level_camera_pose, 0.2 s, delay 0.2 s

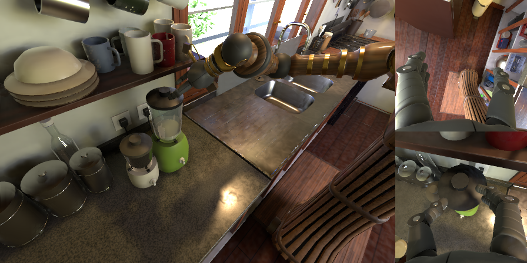R -48 332 526, -66 70 25, 41 6 91, 67, tips 0 -36 144, 23 36 147, 0 48 147, -23 102 130. L 780 273 -178, -25 94 -24, -81 -6 59, 126, tips 0 76 145, 23 -74 147, 0 -74 147, -23 -74 147. Camera 716, 4 70 71, 100 -5 0
R488583381434570525541506591067t500500500i500500500m500500500r500500500 L695568206475594476419494559126t500500500i500500500m500500500r500500500

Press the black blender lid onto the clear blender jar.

R503575376434571525541506591055t500499501m500487500 L695568205475594476419493559126
